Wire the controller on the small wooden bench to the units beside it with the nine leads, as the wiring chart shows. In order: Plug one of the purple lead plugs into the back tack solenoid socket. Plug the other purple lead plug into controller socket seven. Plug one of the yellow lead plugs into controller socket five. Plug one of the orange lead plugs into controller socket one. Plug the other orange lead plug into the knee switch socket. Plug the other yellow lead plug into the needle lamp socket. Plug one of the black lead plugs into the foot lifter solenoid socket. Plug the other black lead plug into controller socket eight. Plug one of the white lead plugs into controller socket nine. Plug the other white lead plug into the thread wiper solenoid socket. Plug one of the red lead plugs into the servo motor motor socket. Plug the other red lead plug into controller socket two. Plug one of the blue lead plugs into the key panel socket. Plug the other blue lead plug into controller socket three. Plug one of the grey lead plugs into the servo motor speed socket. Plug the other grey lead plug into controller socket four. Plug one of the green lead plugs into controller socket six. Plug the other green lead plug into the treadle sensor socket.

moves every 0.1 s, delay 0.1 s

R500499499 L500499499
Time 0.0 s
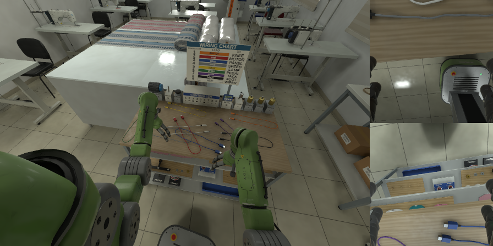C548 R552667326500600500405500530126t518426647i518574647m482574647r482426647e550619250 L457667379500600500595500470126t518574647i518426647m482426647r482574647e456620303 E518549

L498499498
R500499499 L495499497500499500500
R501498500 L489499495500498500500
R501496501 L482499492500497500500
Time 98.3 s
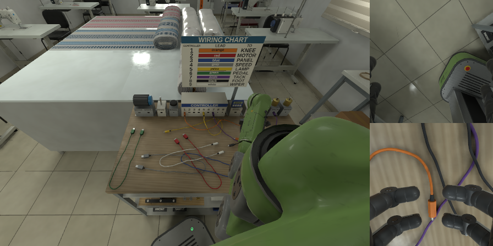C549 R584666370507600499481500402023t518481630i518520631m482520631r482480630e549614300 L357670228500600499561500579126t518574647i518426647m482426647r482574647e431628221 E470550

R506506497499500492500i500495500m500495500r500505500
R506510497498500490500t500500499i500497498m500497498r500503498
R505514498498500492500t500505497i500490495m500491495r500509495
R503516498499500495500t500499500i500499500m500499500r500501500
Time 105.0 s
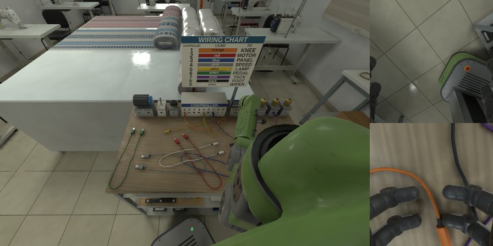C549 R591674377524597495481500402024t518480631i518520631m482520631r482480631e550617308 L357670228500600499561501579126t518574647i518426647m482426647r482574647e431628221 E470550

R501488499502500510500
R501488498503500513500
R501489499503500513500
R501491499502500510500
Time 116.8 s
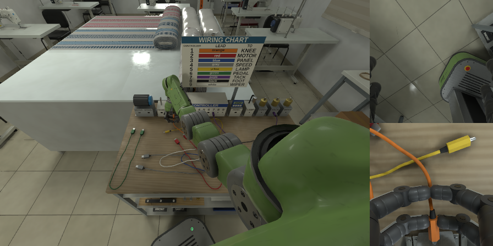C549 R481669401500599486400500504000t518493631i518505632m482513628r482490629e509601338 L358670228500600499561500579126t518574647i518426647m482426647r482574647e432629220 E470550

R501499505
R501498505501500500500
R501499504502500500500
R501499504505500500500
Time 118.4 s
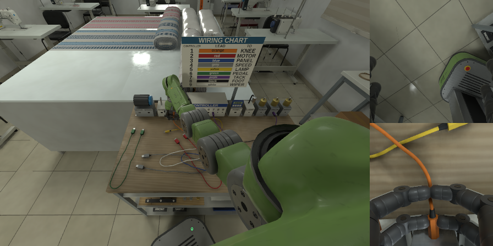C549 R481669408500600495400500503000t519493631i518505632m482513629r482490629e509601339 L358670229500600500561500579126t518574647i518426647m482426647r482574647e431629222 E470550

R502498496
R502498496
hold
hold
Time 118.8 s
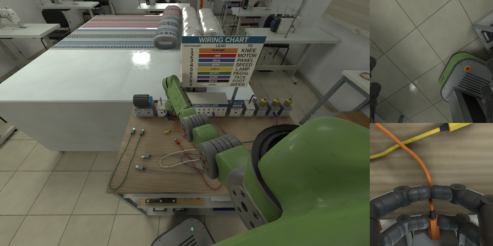C549 R481669405499600496400500503000t519493631i518505632m482513629r482490629e510604336 L358670228500600499561501579126t518574647i518426647m482426647r482574647e432629220 E470550

Rt500515488i500476480m500480487r500520486
Rt500505494i500490490m500490494r500509494
Rt500492499i500507497m500502500r500495500
Rt500488501i500514499m500506502r500490502
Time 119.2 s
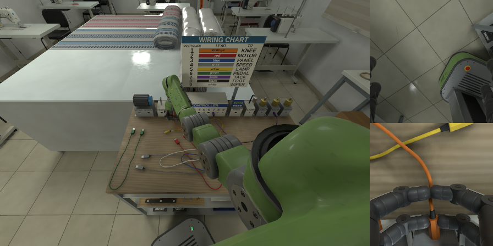C549 R482669405500600495400500503000t518493630i518506631m482513629r482490630e510604336 L358670227500600499561501579126t518574647i518426647m482426647r482574647e432629220 E470550

Rt500487502i500515500m500507502r500490501
Ri500511501m500507501r500492501
Rt500498499i500504500m500503500r500497500
Rm500501500
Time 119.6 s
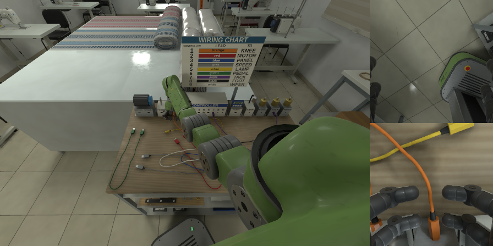C549 R481668405499600496400500503024t518479631i518520630m482520631r482480631e510604336 L358670228500600500561500579126t518574647i518426647m482426647r482574647e432629221 E470550

R500498499m500499500r500501500
R501496499
R501491498
R501486495
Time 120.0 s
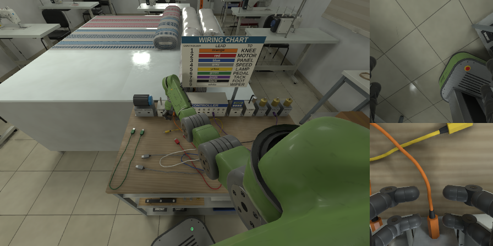C549 R481667405499600496400500503024t518480630i518520630m482520631r482480631e510604336 L358670228500600499561500579126t518574647i518426647m482426647r482574647e432629220 E470550

R501483491501497500500
R501483486501493500500
R501486484501488500500
R501490483500481500500
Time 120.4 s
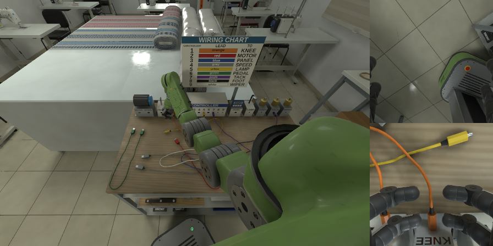C549 R481661401499600497400499496024t518480630i518520630m482520631r482480631e510607332 L358670228500600499561500579126t518574647i518426647m482426647r482574647e432629220 E470550

R501495485500475500500
R501498488500471500500
R502500489500469499500
R502500490500469499500
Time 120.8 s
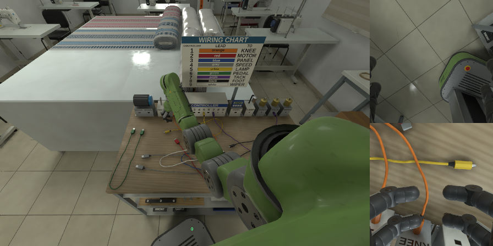C549 R482659396500600498409499458024t518480630i518520630m482520631r482480631e511611327 L358670228500600499561500579126t518574647i518426647m482426647r482574647e431629220 E470550

R501500490500469500500
R501500491500469500500
R500499492500469500500
R500499492500469500500
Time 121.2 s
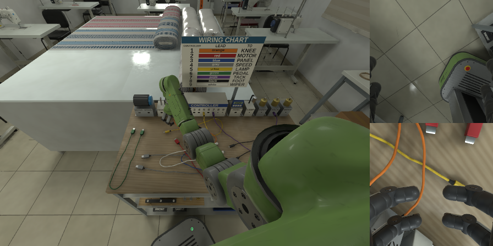C549 R482659392501600499439500421024t518480630i518520630m482520631r482480631e512612323 L358670228500600499561500579126t518574647i518426647m482426647r482574647e431629220 E470550

R499500492500469501500
R499500492500469501500
R498499492500469500500
R497499492500469500500
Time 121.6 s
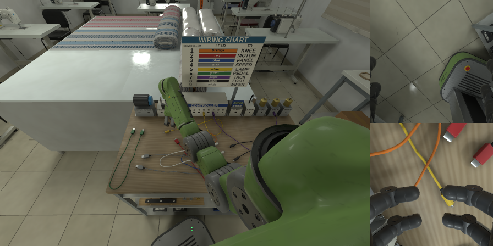C549 R481659389501600500482500402024t518480630i518520630m482520631r482480631e512612320 L358670228500600499561500579126t518574647i518426647m482426647r482574647e431629220 E470550

R497502493500471501500
R498506494500475501500
R499511496500481500500
R499514497500487500500
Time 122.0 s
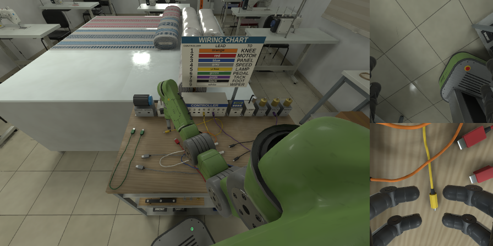C549 R479661386500600500523500403024t518480630i518520630m482520631r482480631e512612318 L358670228500600499561500579126t518574647i518426647m482426647r482574647e432629221 E470550

R500514498500493500500
R501511499
R501507499
R501503499501500501500
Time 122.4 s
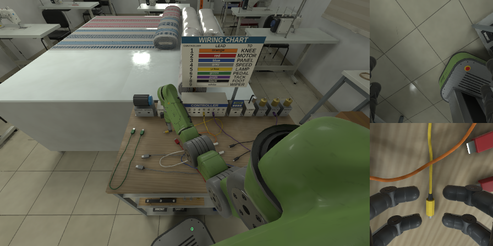C549 R479667386500600500532500405024t518480630i518520630m482520631r482480631e512615317 L358670228500600499561500579126t518574647i518426647m482426647r482574647e431629220 E470550

hold
hold
hold
R501503500500501498500
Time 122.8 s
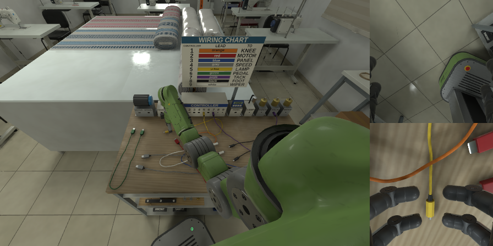C549 R479667386500600501532501405024t518480630i518520630m482520631r482480631e513615316 L358670228500600499561500579126t518574647i518426647m482426647r482574647e431629221 E470550

R500507500500502497500
R500513500501502496500
R500516500501503496500
R501515499501502497500
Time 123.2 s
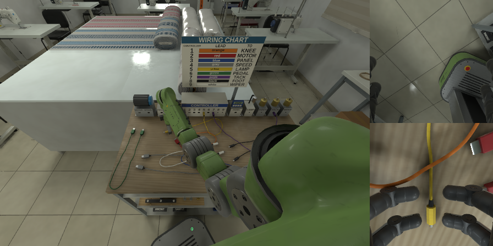C549 R479672386505600501529499404024t518480630i518520630m482520631r482480631e511616317 L358670228500600499561500579126t518574647i518426647m482426647r482574647e432629220 E470550

R501512499501501499500
R501508499
R501504499
hold
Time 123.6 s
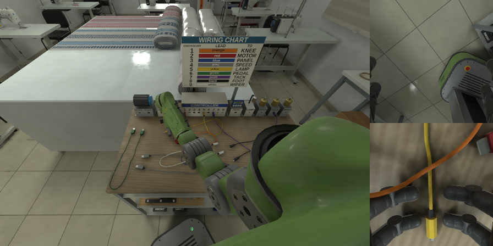C549 R479676386506600501528500404024t518480630i518520630m482520631r482480631e511618317 L358670228500600499561500579126t518574647i518426647m482426647r482574647e432629220 E470550

hold
Rt500502500i500498500m500497500r500503500
Rt500504500i500495500m500495500r500505500
Rm500495500r500505500
R501499500t500504500i500495500m500495500r500505500
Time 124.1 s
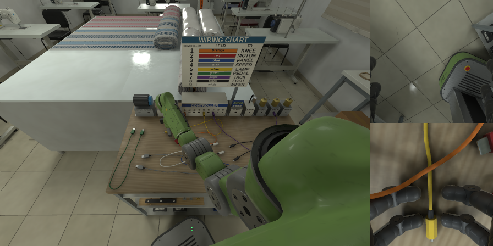C549 R479677386506600502528500404018t518483630i518517630m482517631r482484631e511618316 L358670228500600499561500579126t518574647i518426647m482426647r482574647e432629220 E470550

Ri500495500m500495500r500505500
Rt500503500i500495500m500495500r500505500
Rt500503500i500495500m500499500r500501500
Rt500504500i500495500m500500499r500500499
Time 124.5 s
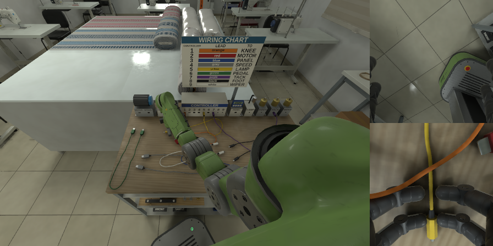C549 R479677386506600502528500404009t518486630i518512630m482513631r482487631e511618317 L358670228500600499561500579126t518574647i518426647m482426647r482574647e432629220 E470550

Rt500504500i500495500
Rt500504500i500495500
Rt500504500i500495500
Rt500504500i500495500
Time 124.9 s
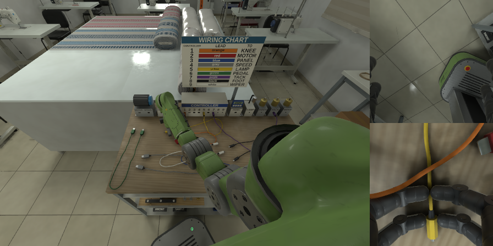C549 R479677386506600502528500404000t518491631i518507631m482514630r482486631e511618316 L358670228500600499561500579126t518574647i518426647m482426647r482574647e432629220 E470550

Rt500504500i500495500
Rt500505499i500497499
Rt500507495i500489493m500490495r500510495
Rt500513489i500480484m500481488r500519488
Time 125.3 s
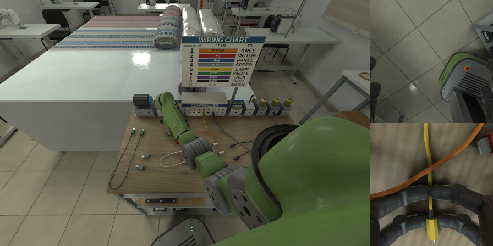C549 R479677386506600502528500404000t518492632i518506633m482514630r482486631e511618316 L358670228500600499561500579126t518574647i518426647m482426647r482574647e432629220 E470550

Rt500518485i500473477m500475482r500525482
R501498499m500476483r500524483
R501496499t500517486m500477485r500524484
R501494499
